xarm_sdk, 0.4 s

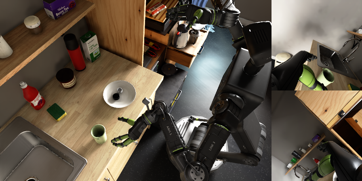R 382 100 510, 41 91 -4, 91 -41 5, 96, tips 15 -12 123, 21 106 124, 4 106 125, -13 107 122, -28 104 102. L 437 520 161, 84 32 -43, 35 -94 -1, 96, tips 15 12 123, 21 -101 126, 4 -106 125, -12 -106 122, -28 -104 102. Camera 194 767 990, 28 -48 -83, -86 -50 0
right.set_servo_cartesian([382.5, 100.0, 509.7, 130.5, -86.4, 115.1])
right.set_gripper_position(850)
right.move_thumb(14.9, -12.0, 123.1)
right.move_index(21.1, 105.6, 124.2)
right.move_middle(3.9, 106.3, 125.3)
right.move_ring(-12.6, 106.7, 121.6)
right.move_little(-28.1, 104.3, 102.2)
left.set_servo_cartesian([437.4, 520.3, 161.1, -178.6, -64.3, 19.1])
left.set_gripper_position(850)
left.move_thumb(15.0, 12.1, 122.7)
left.move_index(21.0, -101.2, 125.7)
left.move_middle(3.6, -106.0, 125.4)
left.move_ring(-12.5, -106.4, 121.7)
left.move_little(-28.4, -104.4, 102.2)

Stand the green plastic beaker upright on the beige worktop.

finish()
